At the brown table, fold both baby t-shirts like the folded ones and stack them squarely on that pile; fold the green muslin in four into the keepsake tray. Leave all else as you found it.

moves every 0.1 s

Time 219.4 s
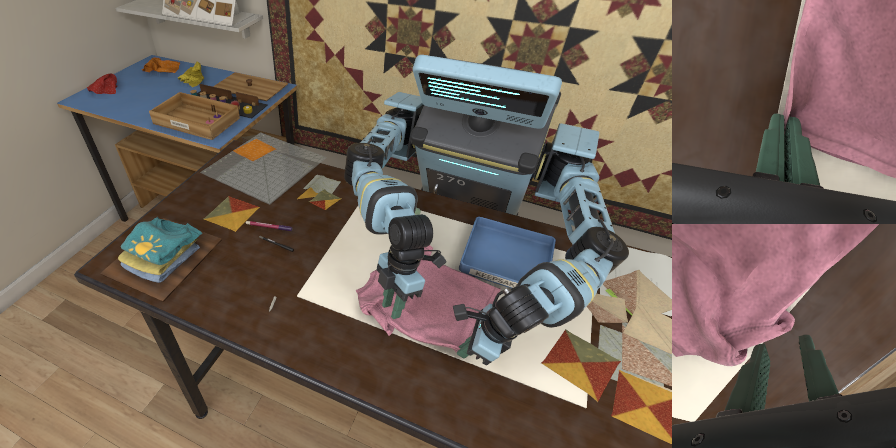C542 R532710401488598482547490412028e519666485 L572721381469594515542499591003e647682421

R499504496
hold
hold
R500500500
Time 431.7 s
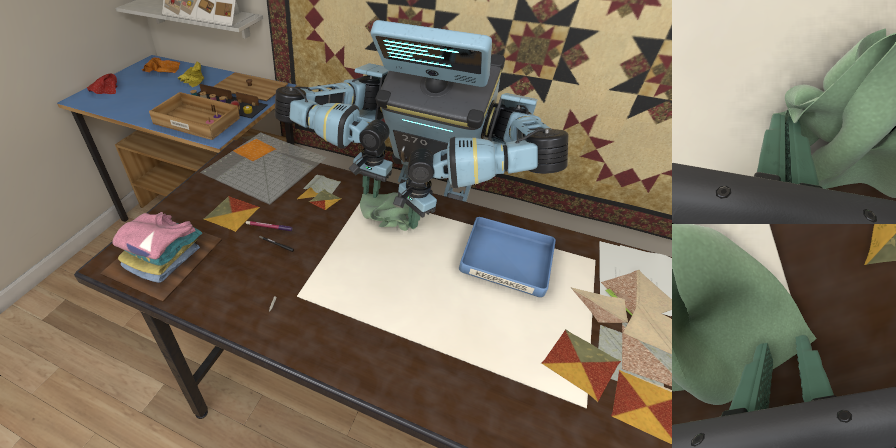C542 R528724527500600500413500549030e463666569 L557725490500600501446499584002e632654483

R502501498
R499504499
R499506500
R500507500
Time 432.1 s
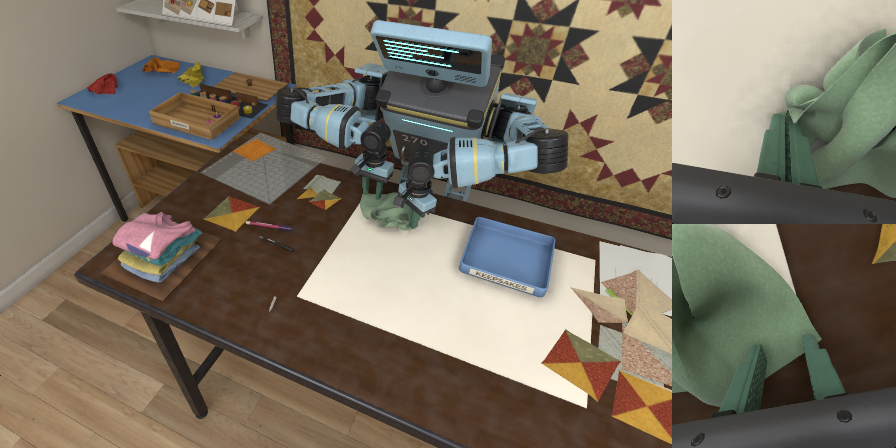C542 R528725527500600500413500549035e464667568 L557725490500600501446499584002e632654483

R500506499
R500504499
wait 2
R499501500
R498498500501500500497
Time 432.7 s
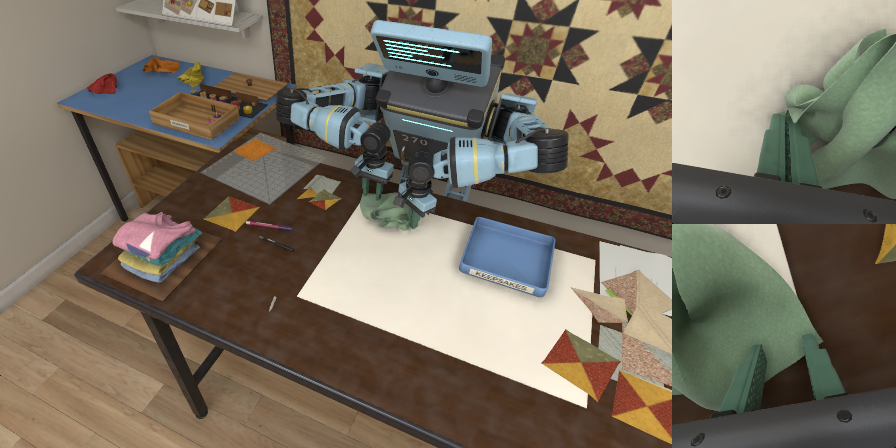C542 R528726527500600500413500549035e464667568 L557725490500600501446499584002e632654483

R496497500
R494499500
R495503500
R498506500
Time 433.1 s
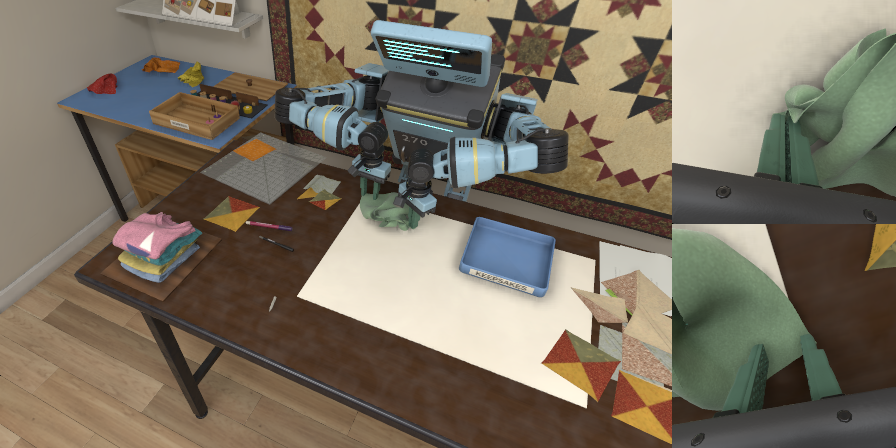C542 R526726527500600500413500549031e463667569 L557725490500600501446499584002e632654483

R500505500
hold
hold
R500504500500500501497
hold
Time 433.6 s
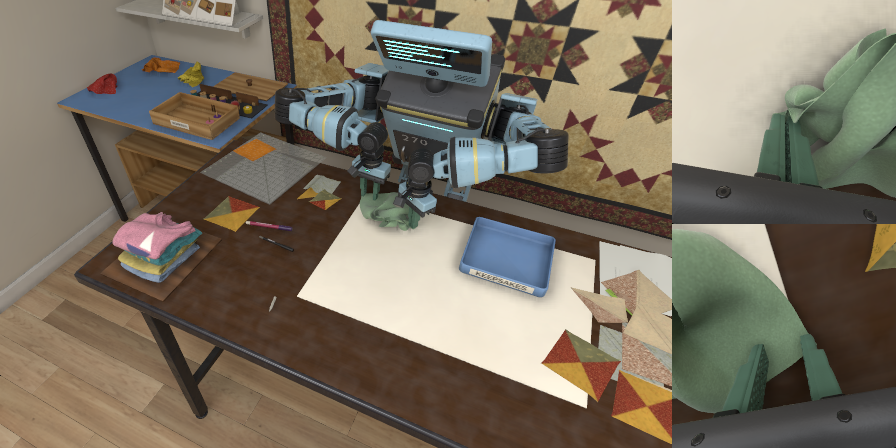C542 R526726527500600500413500549031e463667570 L557725490500600501446499584002e632654483

hold
R500504500501500500500
hold
hold
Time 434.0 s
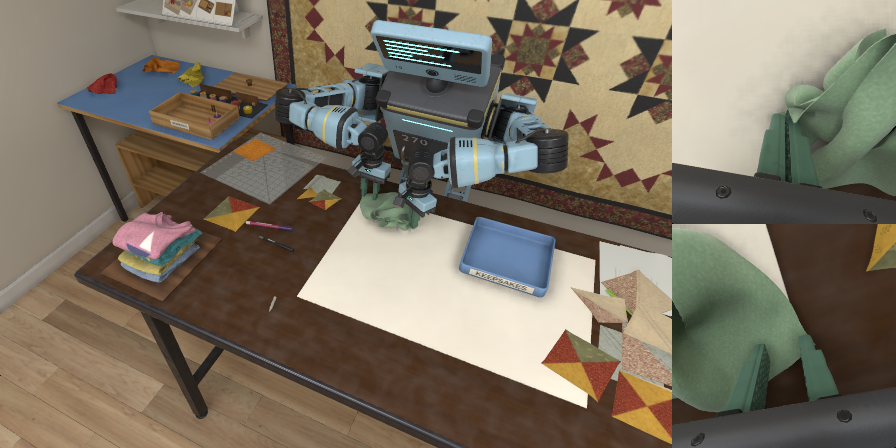C542 R527726527500600500413500549029e463667569 L557725490500600501446499584002e632654483

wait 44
R500504500500500500496
hold
hold
hold
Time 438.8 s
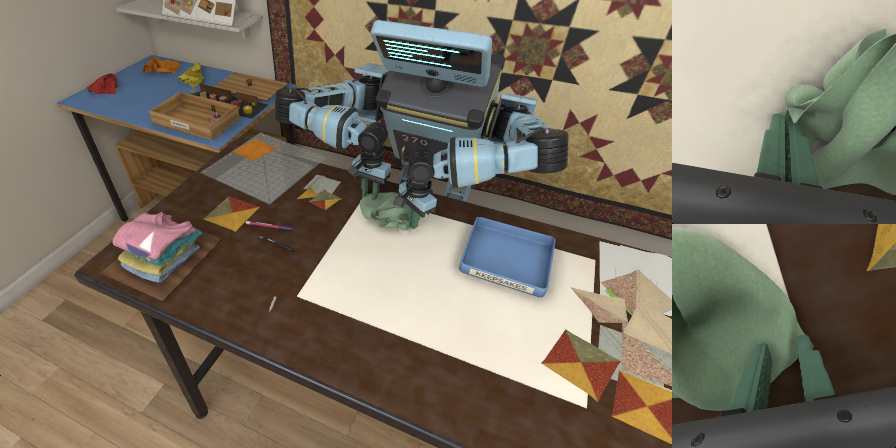C542 R527726527500600499413500549025e463668570 L557725490500600501446499584002e632654483

R499504500501500500497
hold
hold
hold
R500504500500500501497
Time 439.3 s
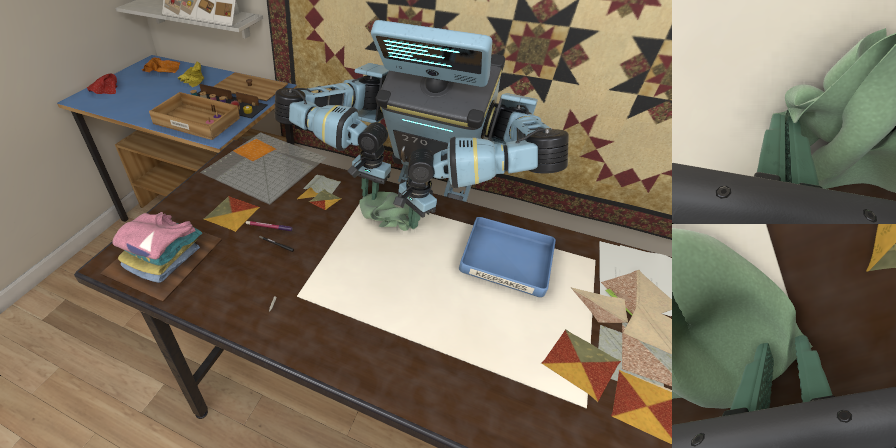C542 R527726527500600500413500549022e463668570 L557725490500600501446499584002e632654483

hold
R500504500501500500500
hold
R499504500500500500497
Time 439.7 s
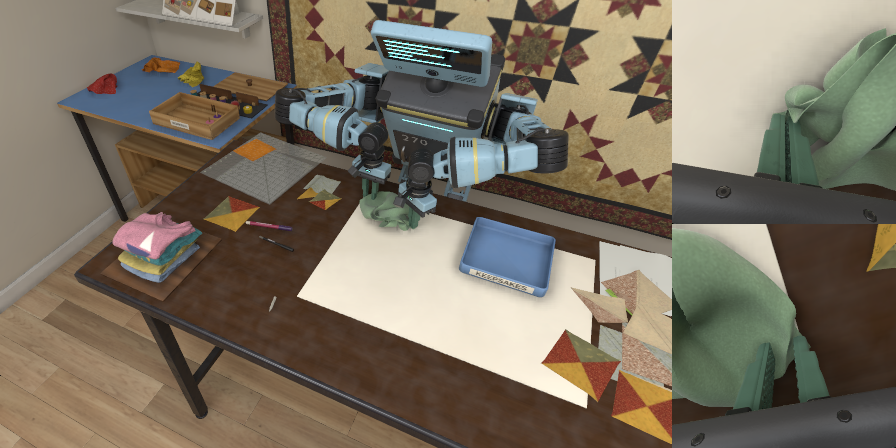C542 R527726527500600500413500549019e463667569 L557725490500600501446499584002e632654483

hold
hold
hold
R500504500501500500497
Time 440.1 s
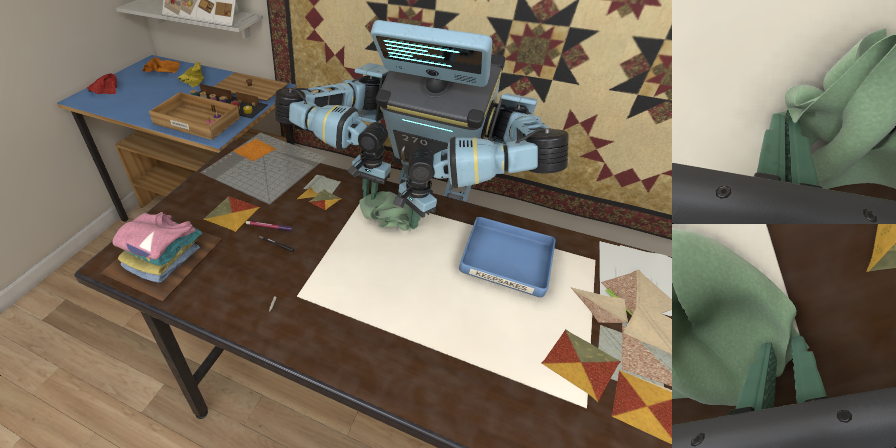C542 R527726527500600499413500549014e463668570 L557725490500600501446499584002e632654483

hold
R500504500501500500497
hold
R500504501500500500494
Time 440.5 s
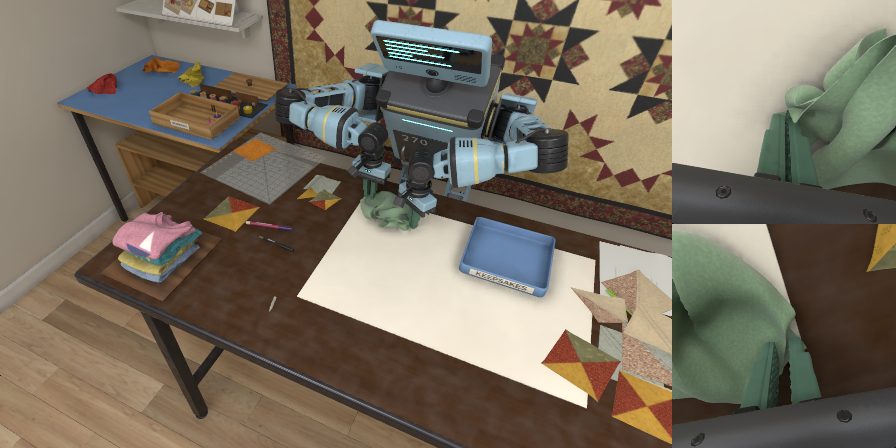C542 R527726527500600500413500549006e463668569 L557725490500600501446499584002e632654483

R500504501500500500494
hold
R500504500
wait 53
R499499500 L500497499
R499492500 L501492499501501500500
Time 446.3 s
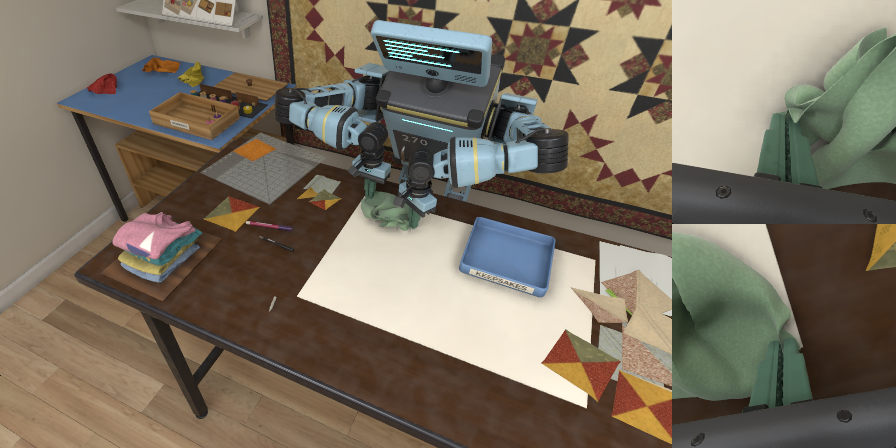C542 R526725527500600500413500549002e463667570 L557724490500600501446499584002e632654483

R500486499500499500500 L501487499
R500483499 L502484499500501500500
R499482499500498500500 L501482498499502500500
R498481499500498500500 L502481498500502500500
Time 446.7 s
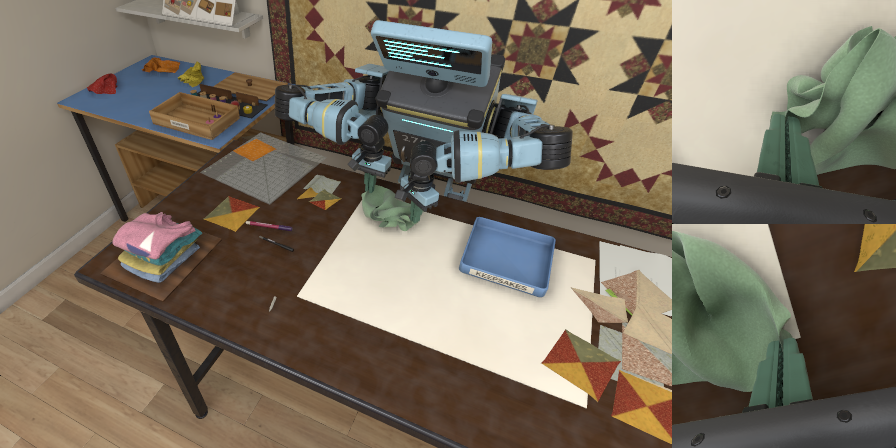C542 R526719526500600500412500547002e463664570 L558718489500600501448499585002e634652484

R498479498500497500500e503486502 L502481497500502500500
R498479496500496500500 L503481496500502500500e505490504
R497479494499495499500 L504480495501503501500
R495478492499494498500 L505480492501504502500
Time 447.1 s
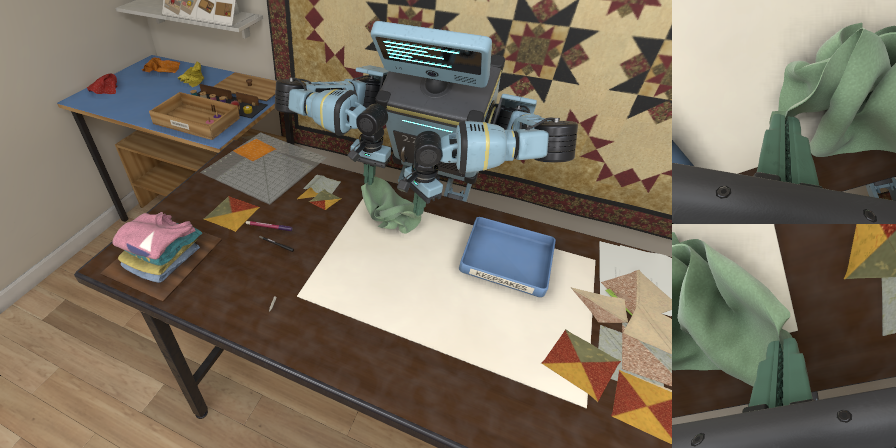C542 R525709524501600499409501542002e463659571 L559709488499600502451498587002e636648485

R493478490498492497500 L506480489501504503500
R493478488497491496500 L507480488501505504500
R492478486496491496500 L508479487501505505500
R491478486496490497500 L507479486501505505500
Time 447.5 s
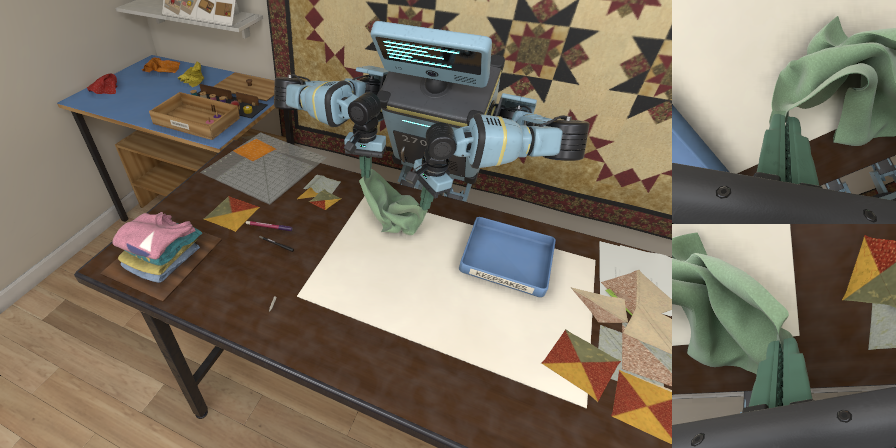C542 R522699519506600495405508530002e463658573 L563700483493600504458494590002e643647486

R492478486496490497500 L507479486501505504500
R492478486496491497500 L506479487501506504500
R492479487497491498500 L505479488501505504500
R492479488497491499500 L504479489500505504500
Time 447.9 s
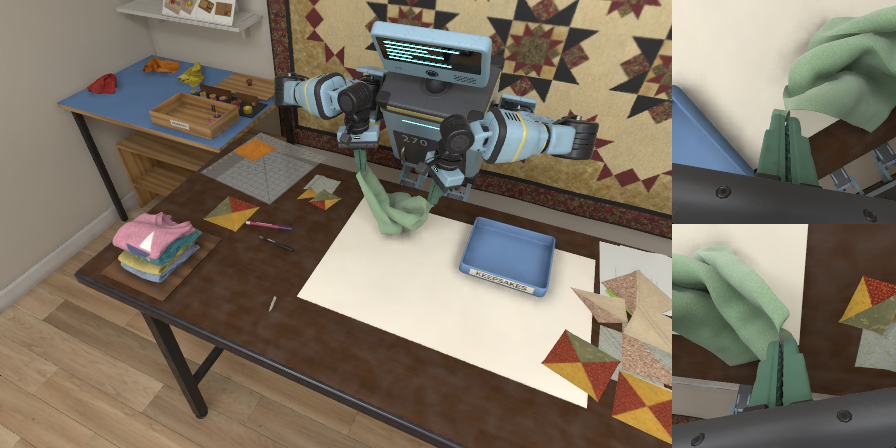C542 R518689513512599491402513515002e463657573 L566690477487599506466490593002e647647486

R493479488496492499500 L503480490500505504500e506494503
R493479488496493499500 L503480490500504504500
R493481488496493499500 L503480490499504504500
R493482489496492499500 L503481490499504503500
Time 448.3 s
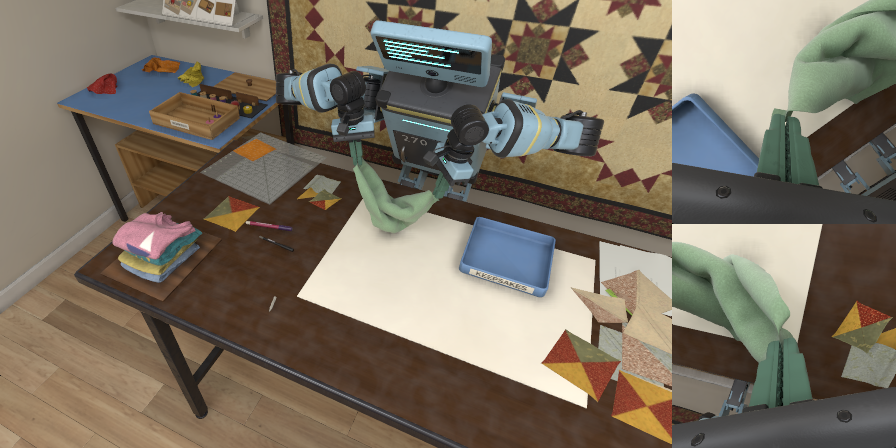C542 R515680507515598487401515502002e465654572 L567681473481598506473489596002e650645487

R493483489496493500500 L502482491499504503500
R494484490496494500500 L502483493499504503500
R494484490497494500500 L502484493498504503500
R494486491497495500500 L501485493498503503500
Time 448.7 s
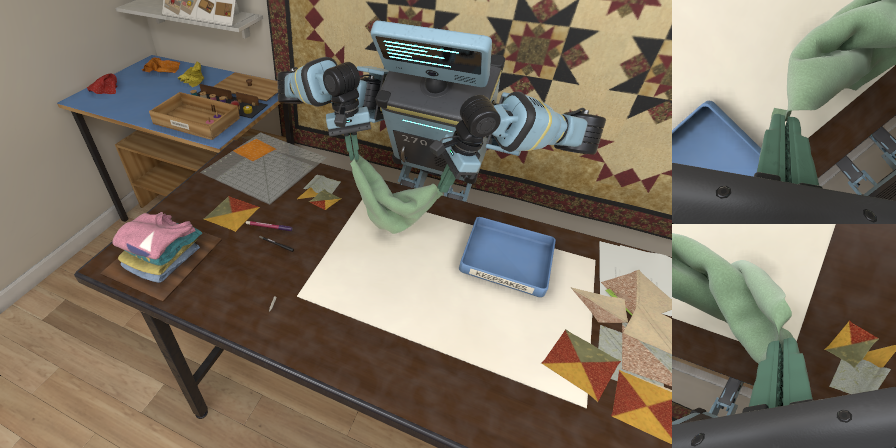C542 R512673503517597484402515491002e467652571 L568673469477597505479490597002e650644488

R495488492497495500500 L501487494499502502500
R496491494498496500500 L500489495500502502500
R498495496 L500494497500502501500
hold
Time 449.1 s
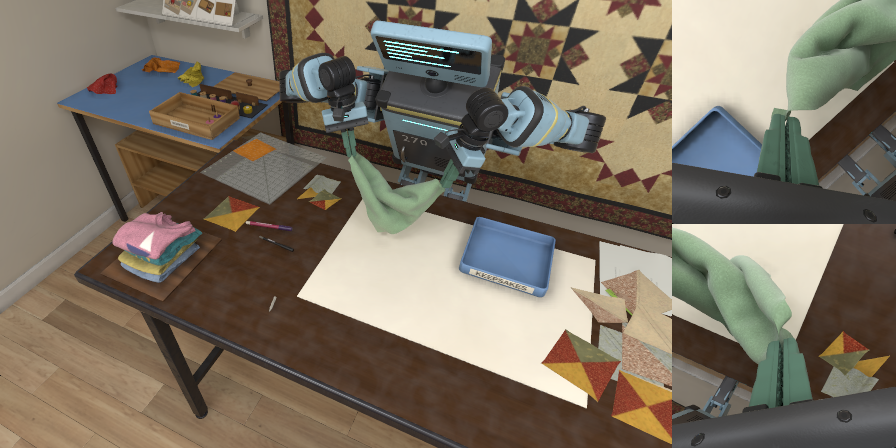C542 R511669500518597482402515485002e468651570 L569669467474597505483490598002e650643488

R500500500
R500500500499500500500
hold
hold
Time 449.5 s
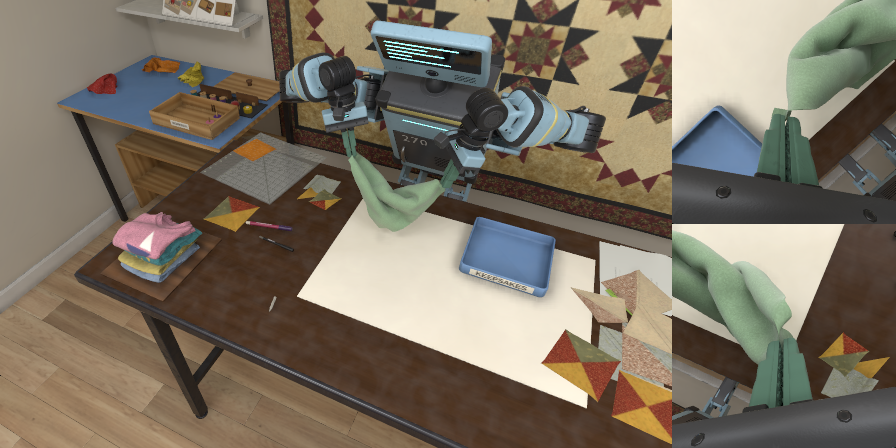C542 R511669500518597481402515485002e468651570 L569669467475597505483490598002e650643488

hold
hold
hold
hold
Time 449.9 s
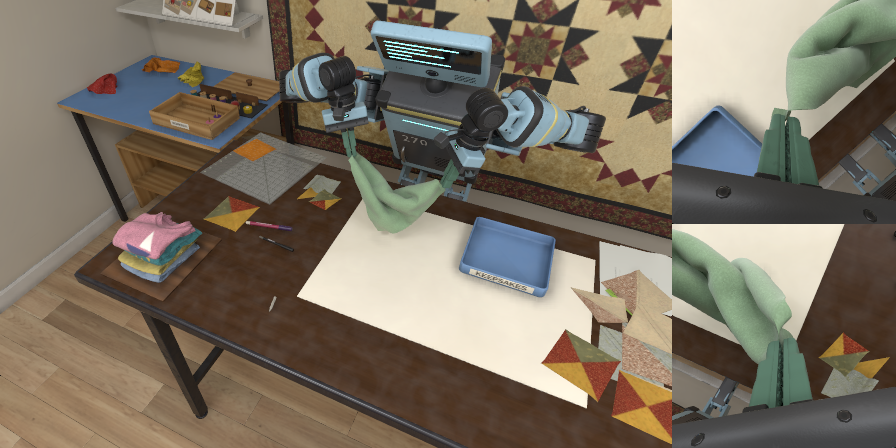C542 R511669500518597481402515485002e468651570 L569669467475597505483490598002e650643488

hold
hold
hold
hold
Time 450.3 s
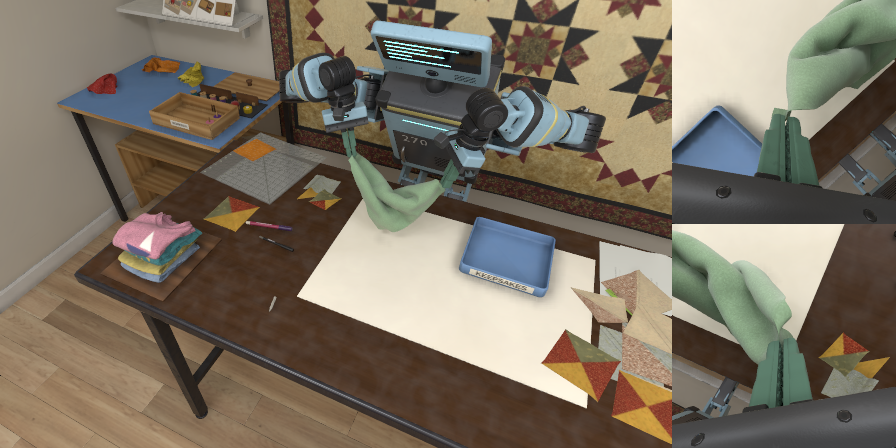C542 R511669500518597481402515485002e468651570 L569669467475597505483490598002e650643488

hold
hold
hold
hold
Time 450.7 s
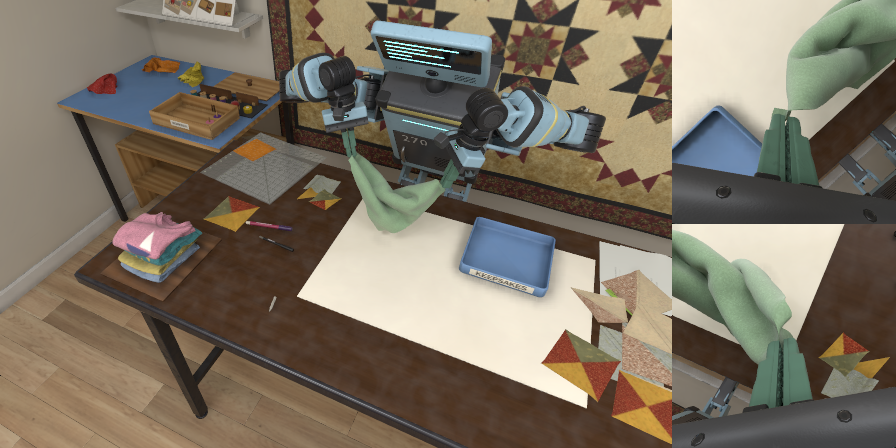C542 R511669500518597481402515485002e468651570 L569669467475597505483490598002e650643488

hold
hold
hold
hold
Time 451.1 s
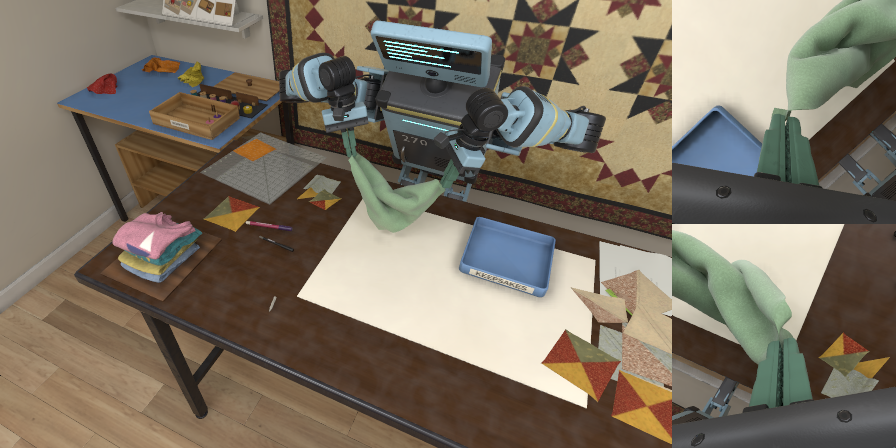C542 R511669500518597481402515485002e468651570 L569669467475597505483490598002e650643488

hold
hold
R498502498500501500500 L498504496499500500500
R497504495500503501500 L496508491498501500500
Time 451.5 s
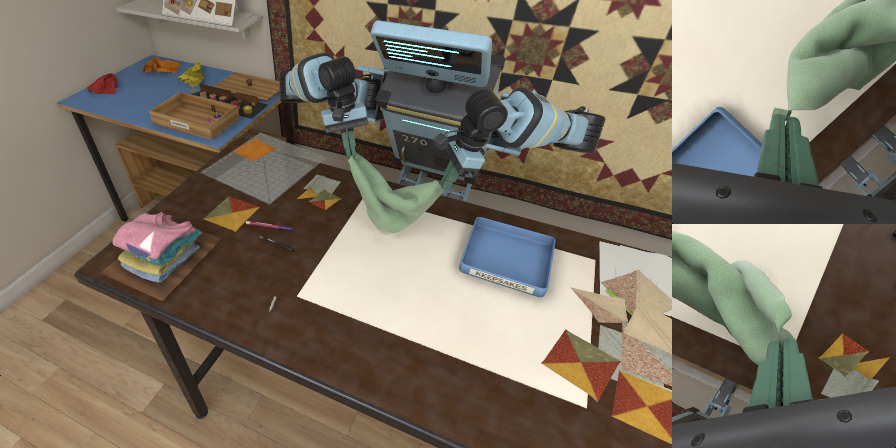C542 R510669499517597481402515486002e468651570 L568670466475597504483491598002e650644488

R496506493501504501500 L495512488498502499500
R495507492501504500500 L495513487498502499500
R495508492500505500500 L494515486498501499500
R495509492500506501500 L493517485498502499500
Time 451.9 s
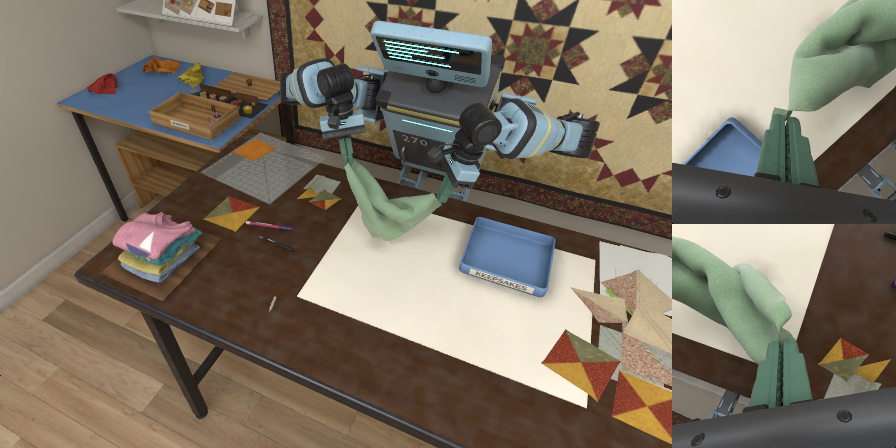C542 R508673496515597480401514494002e468652569 L566676460476597502485495599002e647646486

R494509491500506501500 L493518486497502499500
R494510490500507500500 L493520486497502498500
R494510491501508500500 L492521486498503498500e489505498
R494511491501508500500e502501497 L491523486498503498500
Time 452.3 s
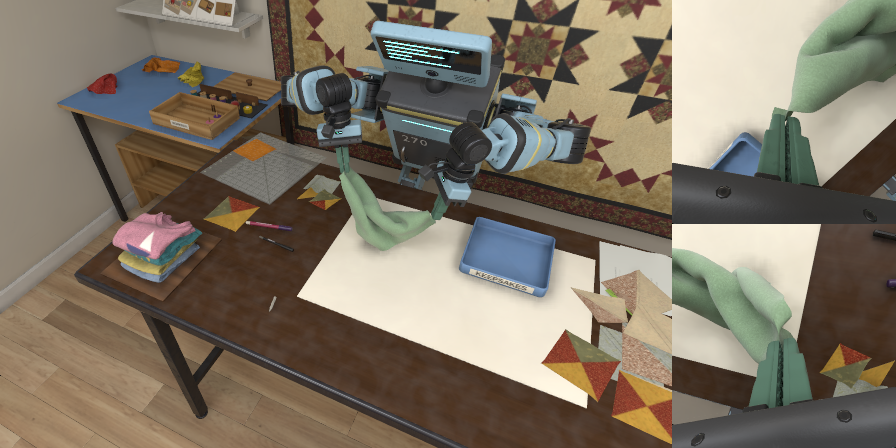C542 R506677492512597480401514505002e469654567 L563685453479598500489498599002e642649485

R494512491501508500500e502500497 L491523486497503498500
R494512491502509501500 L492524487497503498500
R495513491502509501500 L492524488498503498500
R495513491501509500500 L492524489498503498500
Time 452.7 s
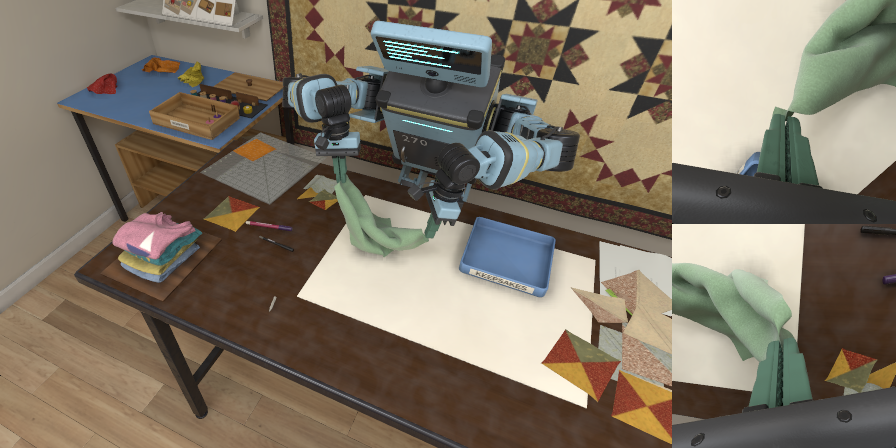C542 R503683488509598481402513518002e470654565 L559696447483598497494502600002e637653483

R494511492501509500500 L493525489498503498500
R495509494501509500500 L493523491498503498500
R497509494500508500500 L493522493498503498500
R497508495500508500500 L493522495498503499500
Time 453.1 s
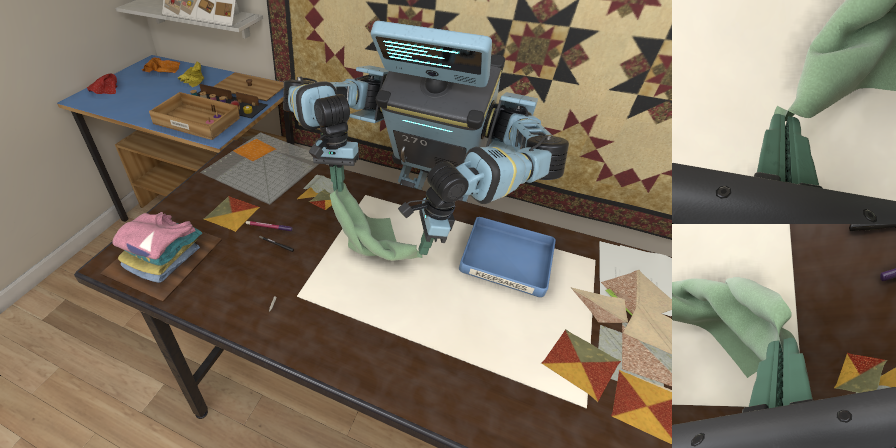C542 R501687485507598481406513531002e471656564 L556706444486599495499505600002e632658482

R497507496500507499500 L494520495499503499500
R497506496500506499500 L495519496499503498500
R497505497500506499500 L495517497499503498500
R498504498500505499500 L496514498499502499500
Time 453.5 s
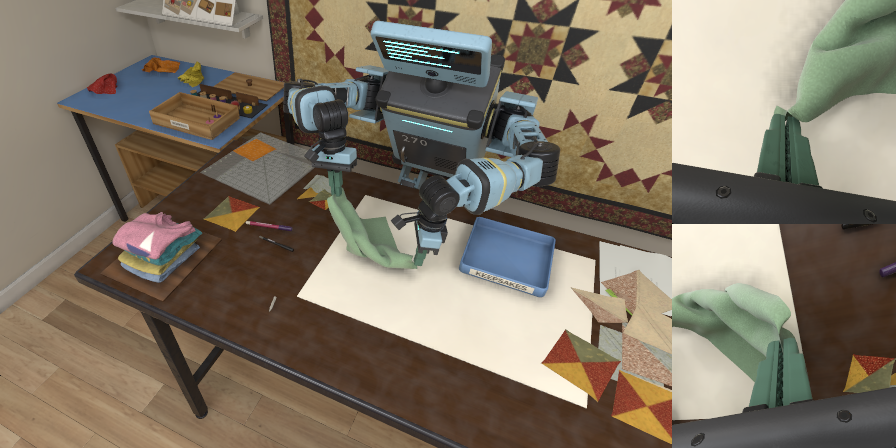C542 R500689483506598480409514540002e471657563 L554714442488599494503506600002e628662482

R499503499 L498507498499501500500
hold
hold
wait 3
L500504500
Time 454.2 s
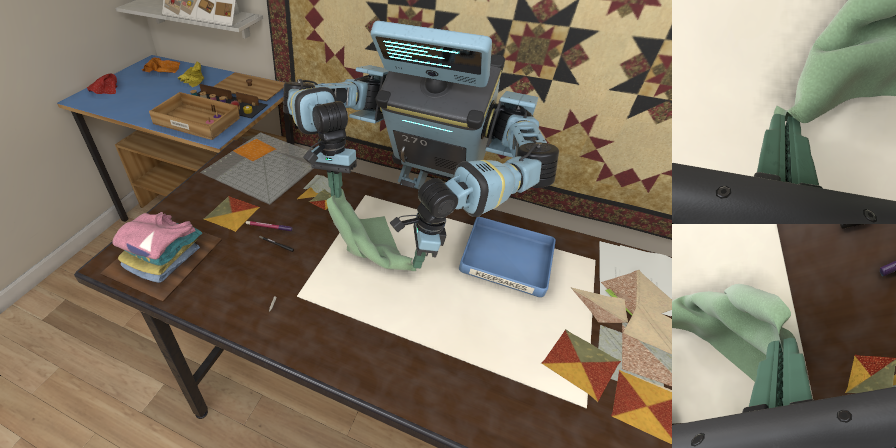C542 R500690483506598480410514541002e471658563 L554715441488599494504507600002e627663481

L500507500500500500514
L500508499
L500505498500500500521
L500500497
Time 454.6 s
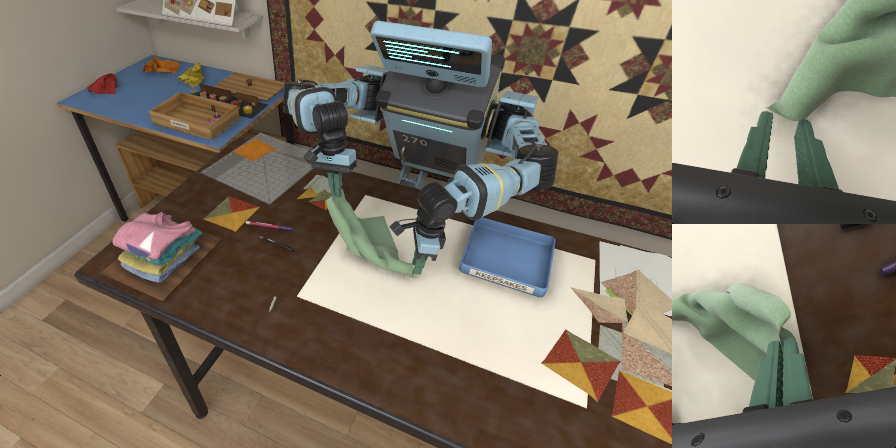C542 R500690483506598480410514541002e471658563 L554718441488599494504506600028e627665481

L500494497
L501486498
L501480501
L500480506500502499500
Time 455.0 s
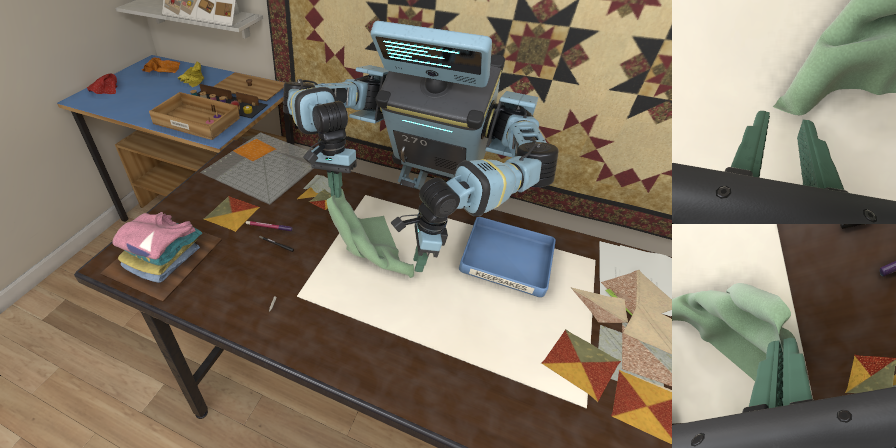C542 R500690483506598480410514541002e471658563 L554713440488599494504507600028e627662482

L499484510500504498503
L498484514500506498500
L497485516501507498500
L495489519501507498500
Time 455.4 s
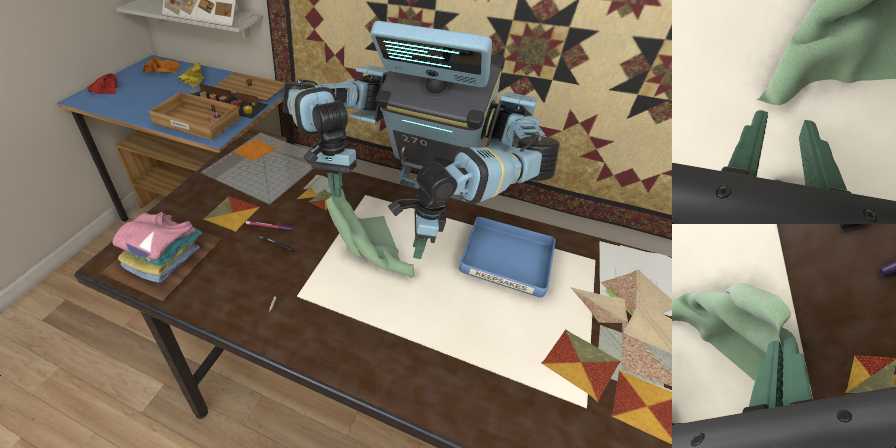C542 R500690483506598480410514541002e471658563 L553705446490599495512506599031e626658483

L494494522500507498500
L493497525500507498500e498492503
L492499527501507498500e496493503
L489499529501508498500e493496503
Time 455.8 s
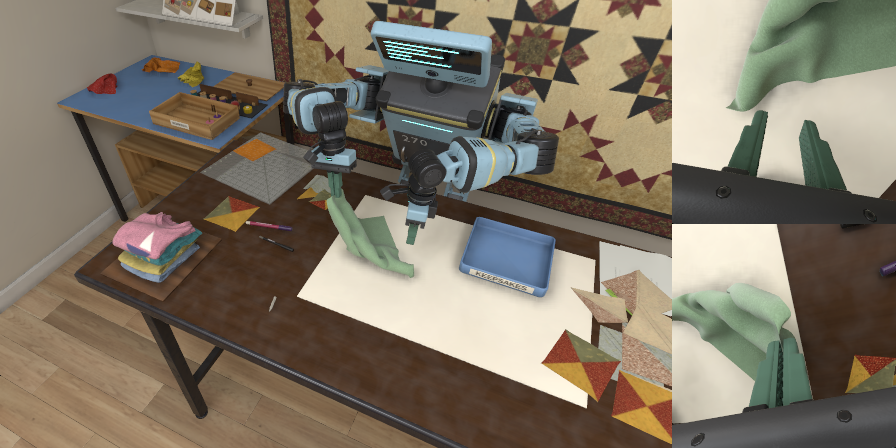C542 R500690483506598480410514541002e471658563 L550704457493600497523505597031e625655484

L488500531501508498500e490497503
L487500533501508498500e490496504
L487499533501507498500
L487499533501507499500
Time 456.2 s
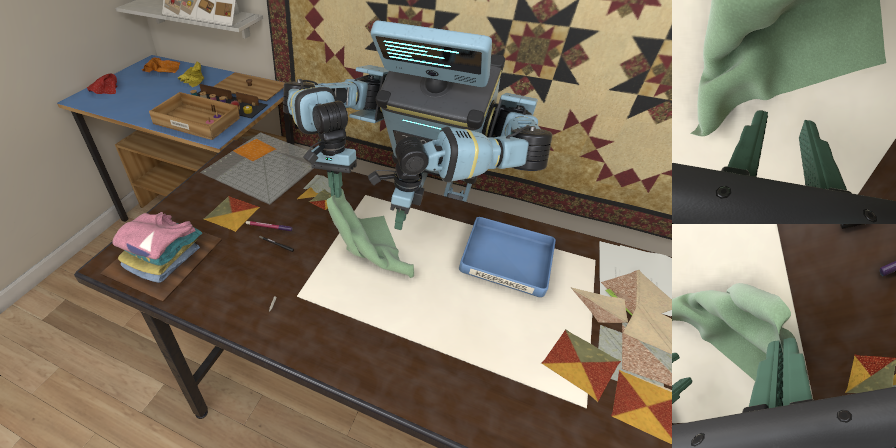C542 R500690483506598480410514541002e471657563 L543703471496600499535503594031e621654486

L488500532501508499500
L489502532501508498500
L489506532501507498500
L489511530501507498500
